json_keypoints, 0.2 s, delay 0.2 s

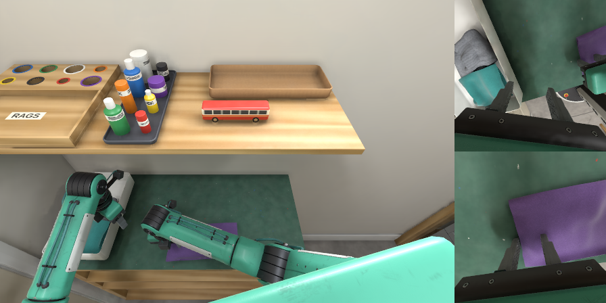R 453 110 853, -1 -4 -100, -23 -97 4, 37. L 527 267 988, 0 1 -100, -70 -72 0, 60. Base. Camera 131 -15 1690, 64 -16 -75, -24 -97 0
{"right": {"points": [454.5, 114.8, 973.1, 459.3, 137.6, 852.0, 446.2, 81.8, 854.5]}, "left": {"points": [527.9, 266.5, 1107.5, 499.7, 238.7, 987.4, 555.2, 296.1, 987.6]}, "base": [0.0, 0.0, 0.000]}

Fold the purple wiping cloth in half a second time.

{"right": {"points": [451.6, 104.5, 968.9, 452.5, 110.6, 847.7, 444.4, 75.9, 851.2]}, "left": {"points": [527.5, 265.1, 1108.1, 499.3, 237.5, 988.0, 554.8, 294.8, 988.3]}, "base": [0.0, -0.2, 0.000]}
